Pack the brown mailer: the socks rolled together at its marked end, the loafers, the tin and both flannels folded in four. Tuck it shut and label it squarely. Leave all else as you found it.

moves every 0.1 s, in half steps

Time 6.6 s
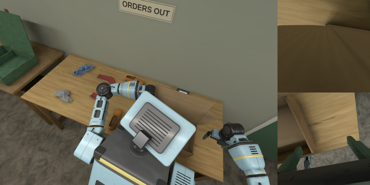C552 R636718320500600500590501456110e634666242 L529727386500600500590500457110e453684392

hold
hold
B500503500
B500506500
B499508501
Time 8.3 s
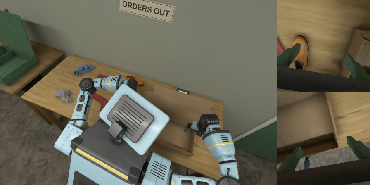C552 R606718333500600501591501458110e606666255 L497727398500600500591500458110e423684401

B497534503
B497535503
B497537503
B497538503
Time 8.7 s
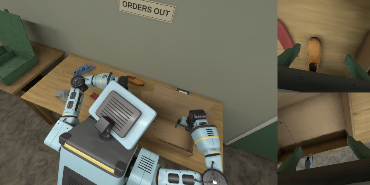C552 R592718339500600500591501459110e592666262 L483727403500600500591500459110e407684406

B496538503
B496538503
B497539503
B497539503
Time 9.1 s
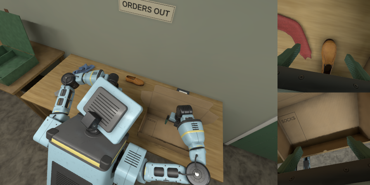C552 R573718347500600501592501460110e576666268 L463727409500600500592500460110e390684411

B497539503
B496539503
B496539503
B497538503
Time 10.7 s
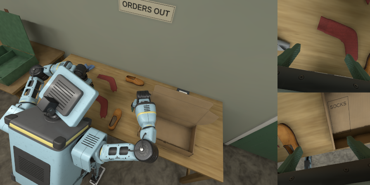C552 R515718369500600500593501463110e519666291 L404727428500600500593500463110e329684428

B499518501
B499516501
B499513501
B499510501
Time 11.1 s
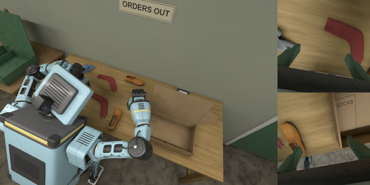C552 R509718371500600500593500463110e513666294 L397727430500600500593500463110e322684430

B499508501
B499506501
hold
hold
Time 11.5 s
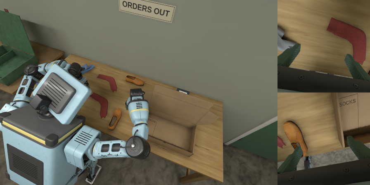C552 R506718372500600500593500463110e510666295 L394727431500600500593500464110e319684430

hold
hold
hold
hold
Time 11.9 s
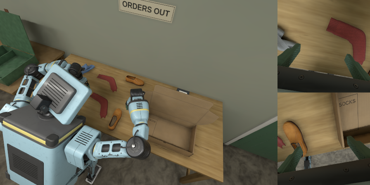C552 R507718372500600500593501463110e510666295 L395727430500600500593500464110e319684430

B501504502
B504511506
B508519510
B510525513
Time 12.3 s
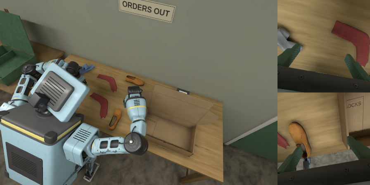C552 R501718379499600501594501465110e507666300 L388727435500600501594500466110e313684433

B511529515
B511530516
B510528515
B509524513
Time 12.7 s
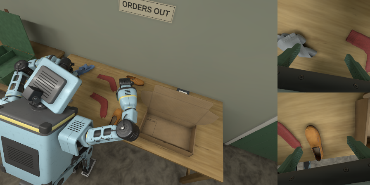C552 R487718394500600500595500470110e497666316 L371727445500600500595500470110e297684439

B507518509
B504510505
B505503504
B515501510
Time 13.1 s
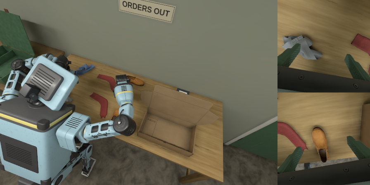C552 R482718400500600501596500472110e493666323 L366726448500600501596500472110e290684442

B529504519
B541507527
B545508530
B539507526
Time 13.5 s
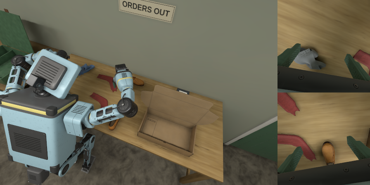C552 R478718429500600500598500480110e494666349 L358727468500600500598500480110e284684453

B525505517
hold
hold
hold
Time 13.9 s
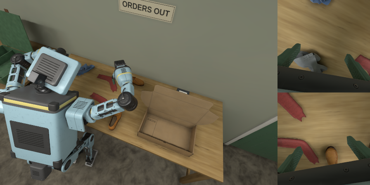C552 R476718435500600500598501482110e494666360 L355727471500600500598500482110e281684457

hold
hold
hold
hold
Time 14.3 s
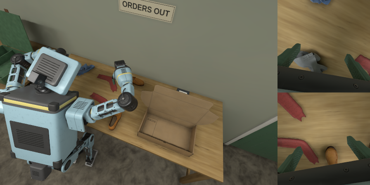C552 R476718435499600500598501481110e494666359 L355727471500600500598500482110e281684457

hold
hold
hold
hold
R501500498
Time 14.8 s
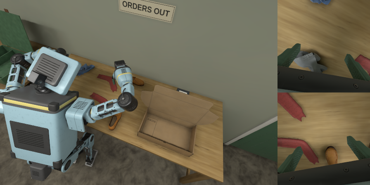C552 R476718435499600500598501481110e494666360 L355727471500600500598500482110e281684457

R505500496
R507502493502500501500
R508502491503502502500e503504485
R511502491e502502482
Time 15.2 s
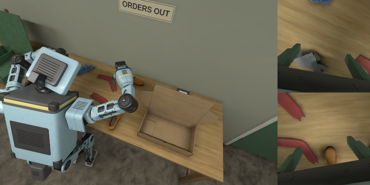C552 R478718433499600502598502481110e495667357 L355727471500600500598500482110e281684457

R512502489502500504500e504508483
R513506485502500504500e506514477
R514508483504502505500e507516476
R513508485504500505500e508518474
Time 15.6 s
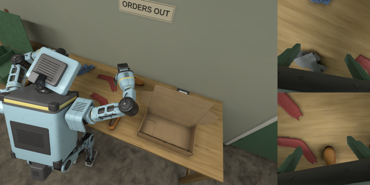C552 R480719430495600504598505480110e496670352 L355727471500600500598500482110e281684457

R513510485504500505500e508520474
R511514483504500508500e508524474
R508514484504498508500e509528472
R506516485504496508500e510532475
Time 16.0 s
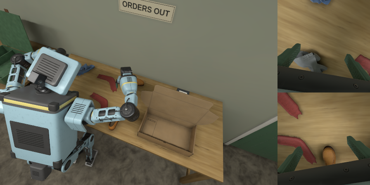C552 R483722427490599507598511481110e498675347 L355727471500600500598500482110e281684457

R502520487506496509500e510534475
R498522489507494512500e509536480
R491524492507492512500e508538484
R486526495507490512500
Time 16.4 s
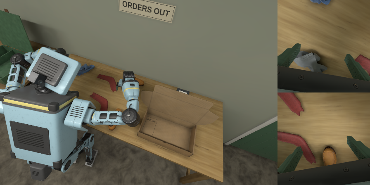C552 R482727424482598511597520487110e500684342 L355727471500600500598500482110e281684457

R481524499508488510500
R476524503508486510500e509548497
R471524507508484513500e509550504
R465524512508482513500e509548508
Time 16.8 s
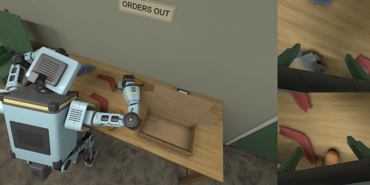C552 R477732425471595515596529499110e502694341 L355727471500600500598500482110e281684457

R458520515508480510500e508544517
R453518516509478508500e508540524
R449516518510476507500e506542526
R445512521510474507500e504536534 Le501498498
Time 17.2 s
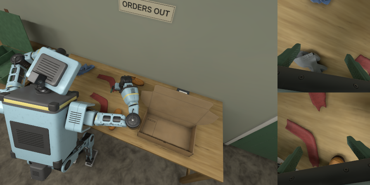C552 R466737429463591516592535517110e504703346 L355727471500600500598500482110e281684457

R444508522510472507500e503528538 Le501498498
R439504522511470505500e502520543
R436502519511470502500e501518544
R439498519510470500500e500510546
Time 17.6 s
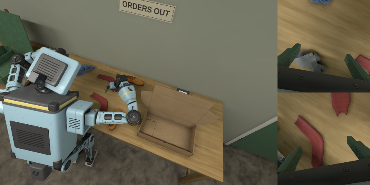C552 R453738433456589514584536540110e504709356 L355727471500600500598500482110e281684457

R441496516511470498500e497504547
R441496513509470497500e496500548
R443496509508470496500e494494552
R446494509509470494500e493488549
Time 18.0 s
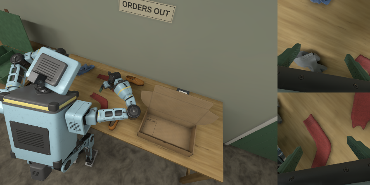C552 R440737436456589510573530561110e503709367 L355727471500600500598500482110e281684457

R451494505508472491500e492484548
R454494503510472490500e492474540
R460494502508474488500e490470539
R464494500508476488500e489472538
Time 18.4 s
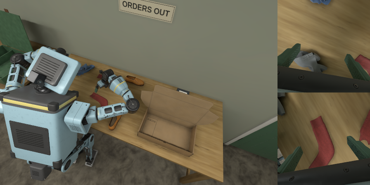C552 R429735437461592507560520577110e501703377 L355726471500600501598500482110e281683457

R470498499506476487500e489474534 Le500504500
R475496498505478489500e489470531
R478496497505480489500e488466525 Le500500500
R481498496506482487500e488464521
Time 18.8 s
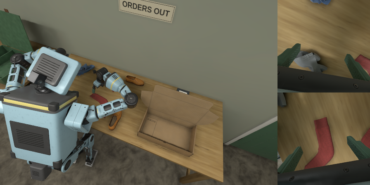C552 R423735436469595505547511587110e498697384 L355727471500600501598500482110e281684457

R485498497503484488500e488470521
R489498498503488488500e489470517
R492500497502488489500e491476513
R493498495504490491500e490478510
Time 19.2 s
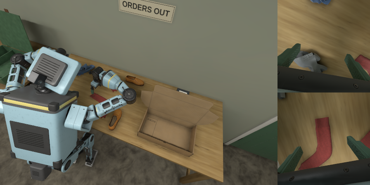C552 R421735436477597505538504592110e496690388 L355727471500600500598500482110e281684457

R495498497503492492500e493480507
R497500498502492494500
R498500499502494494500e494486505
R500498500501496496500
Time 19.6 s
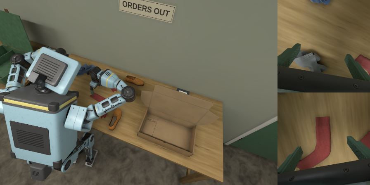C552 R420734435482598506533500594110e494686389 L355727471500600500598500482110e281684457

R498500499499498497500
hold
R500500500
hold
hold
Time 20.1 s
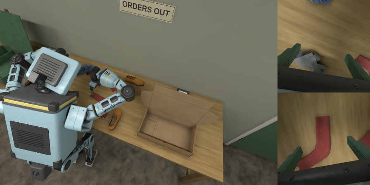C552 R420734435484598505532500595110e494686390 L355727471500600500598500482110e281684457

R498504521500500500470e493492510
R495508543
R492510562
R492514576
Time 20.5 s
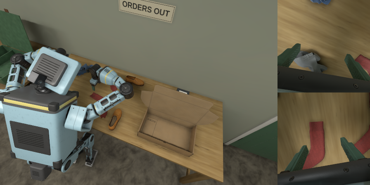C552 R418736446484599505532500595080e491685395 L355727471500600500598500482110e281684457

R491514584
R490514583e465504551
R489514584e462498549
R489514584
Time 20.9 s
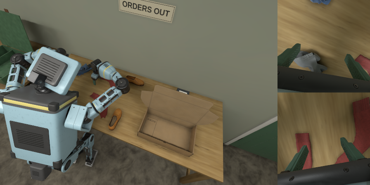C552 R416739462484599505532501595080e483686407 L355727471500600501598500482110e281684457

R489516584
R490514583
R490514583
R489514584e448512544
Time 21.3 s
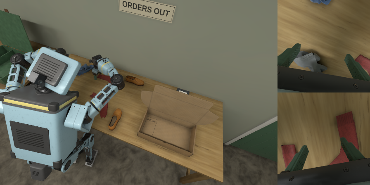C552 R414743483484599505532501595080e472689418 L355727471500600501598500482110e281684457

R489518584e441508544
R488520581
R488526571502500501500
R488534557
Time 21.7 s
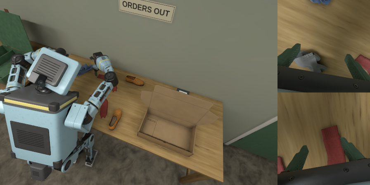C552 R411747498483599505532501595080e459692428 L355727471500600501598500482110e281684457

R489534541
R490526525
R494514513
hold
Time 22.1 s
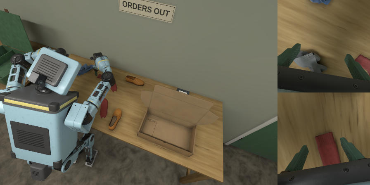C552 R409753504483598505532500595080e452697431 L355727471500600500598500482110e281684457

hold
hold
R503516499
R503532499
R503540499
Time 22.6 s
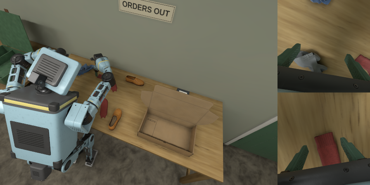C552 R410757504483598505532500595080e453699431 L355727471500600500598500482110e281685457

R503540499e499512502
R503540499
R502536501
R501526498
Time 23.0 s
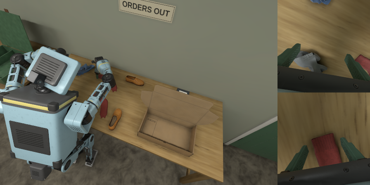C552 R410765504483598505532500595080e452702431 L355727471500600500598500482110e281684457

hold
hold
hold
R500500500500500500460
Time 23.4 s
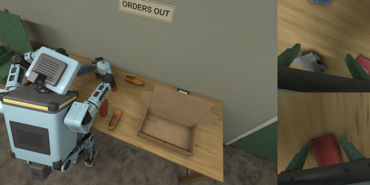C552 R410766504483598506532500595080e453702431 L355727471500600500598500482110e281684457

R500500500500500500460
R500500500500500500460
R500500500500500500460
R500500500500500500490
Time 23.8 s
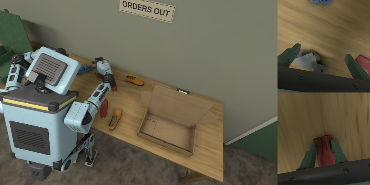C552 R410766504483598506532500595036e453703431 L355727471500600500598500482110e281684457

R500500500500500500490
R500500500500500500490
R500500500500500500490
R500500500500500500492
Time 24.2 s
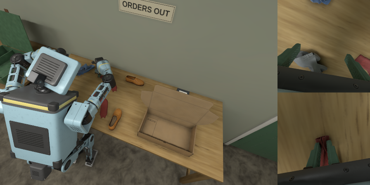C552 R410766504483598506532500595016e453703431 L355727471500600500598500482110e281684457

R500500500500500500492
R500500500500500500492
R500500500500500500495
hold
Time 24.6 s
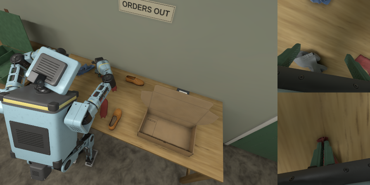C552 R410766504483598506532500595004e453702431 L355727471500600500598500482110e281684457

hold
hold
hold
R498468496
R498436492
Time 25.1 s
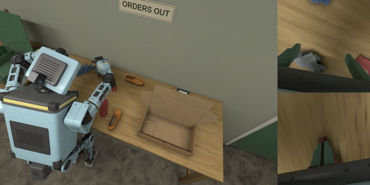C552 R410761503483598506532500595004e453701431 L355727471500600500598500482110e281684457

R498422489
R496430488
R497458493
R501486498e498486499 Le498500499
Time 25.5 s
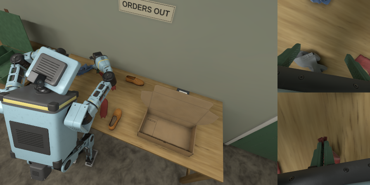C552 R409749501483598506532500595004e455695430 L355727471500600500598500482110e281684457

hold
hold
R503482492501500503500
R510460482502500504500
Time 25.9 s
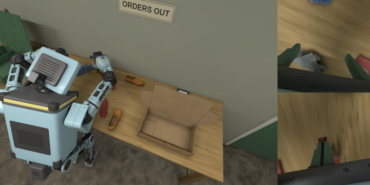C552 R410748501483598506532500595004e456693429 L355727471500600500598500482110e281684457

R517440475503502507500
R521428469502502508500
R523424467503502509500e542464466
R523422467503502509500
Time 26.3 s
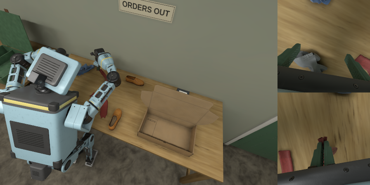C552 R414733495477597509533500594004e465687423 L355727471500600500598500482110e281684457

R522422464503502509500
R522424464503502509500
R523428460503502509500
R523430455502502508500e534478460
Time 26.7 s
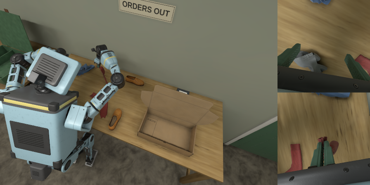C552 R419716486470595512535499594004e473682415 L355727471500600500598500482110e281684457

R525432452501506506500e531472458
R528436449499510502500e529474457
R527442443500514500500e530478455
R526446438500514500500e531480451
